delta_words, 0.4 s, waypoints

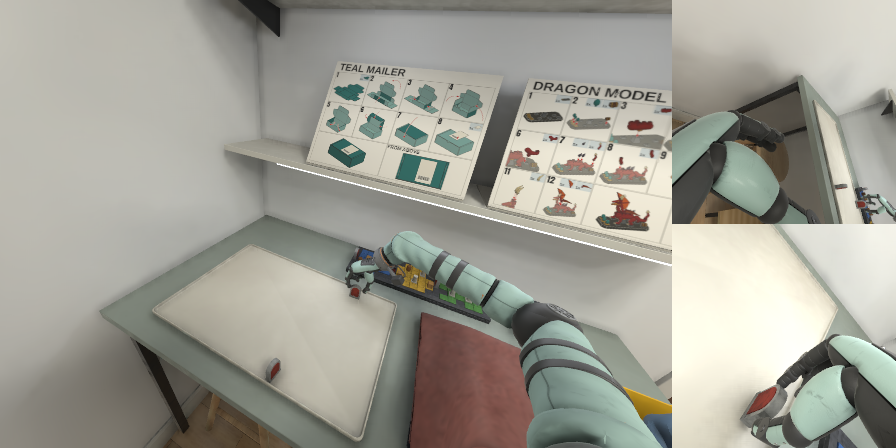R 121 480 487, -1 100 0, -94 0 33, 22, tips 13 15 105, 12 62 106, 6 37 62. L -278 410 -209, 60 -15 78, 65 -47 -59, 81, tips 13 10 103, 18 -89 104, 3 -90 105. Base. Head -33 18. Camera 524, 6 49 87, 99 -12 0

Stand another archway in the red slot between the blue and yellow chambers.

R down 8 near 1 tipaway 0 close 19t500505500i500491500m500500500 L right 0 tipaway 0 B500500500
